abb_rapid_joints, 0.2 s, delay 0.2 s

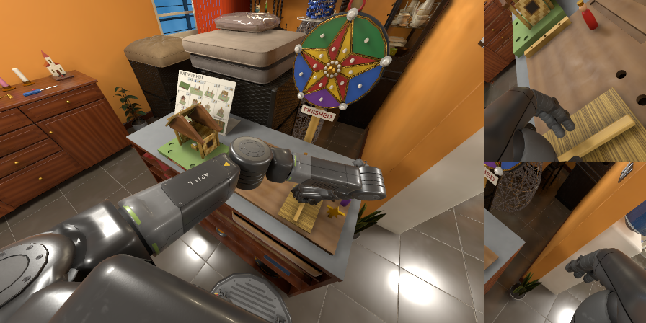R joints 7 118 24 108 -75 77 -143, 382 -398 461, 0 0 -100, 98 -17 0, 96, tips 15 -12 123, 21 106 124, 4 106 125, -13 107 122, -28 104 102. L joints 80 -18 -100 58 67 -112 152, 439 -88 78, 0 -1 -100, -24 -97 1, 30, tips 15 -24 124, 24 -69 125, 6 -69 126, -10 -41 66, -21 -39 59. Torso joints 336. Base. Head 20 46. Camera 74 23 608, 64 24 -73, 34 -94 -1
T_ROB_R: MoveAbsJ [7.1,117.7,23.7,107.5,-75.3,77.1,-143.2], vmax, fine, tool0;
T_ROB_R: g_MoveTo 96.0;
T_ROB_R: Set_thumb [15.0,-12.0,123.1];
T_ROB_R: Set_index [21.1,105.6,124.2];
T_ROB_R: Set_middle [3.9,106.3,125.3];
T_ROB_R: Set_ring [-12.5,106.7,121.6];
T_ROB_R: Set_little [-28.2,104.4,102.2];
T_ROB_L: MoveAbsJ [79.7,-17.9,-99.7,57.9,67.3,-111.7,151.6], vmax, fine, tool0;
T_ROB_L: g_MoveTo 29.9;
T_ROB_L: Set_thumb [15.1,-24.3,124.0];
T_ROB_L: Set_index [23.7,-69.1,125.1];
T_ROB_L: Set_middle [6.1,-69.4,125.5];
T_ROB_L: Set_ring [-9.9,-40.7,66.3];
T_ROB_L: Set_little [-21.1,-39.2,59.4];
Set_torso [335.7];
Set_base [0.0,0.0,0.0];
Set_head [20.0,46.1];

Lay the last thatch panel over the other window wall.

T_ROB_L: MoveAbsJ [79.7,-17.5,-99.7,58.4,67.4,-111.8,151.8], vmax, fine, tool0;
T_ROB_L: g_MoveTo 30.0;
T_ROB_L: Set_thumb [15.0,-24.6,124.0];
T_ROB_L: Set_index [23.7,-69.0,125.1];
T_ROB_L: Set_middle [6.1,-69.5,125.5];
T_ROB_L: Set_ring [-9.9,-40.7,66.5];
T_ROB_L: Set_little [-21.6,-39.2,58.7];
Set_head [19.9,46.0];
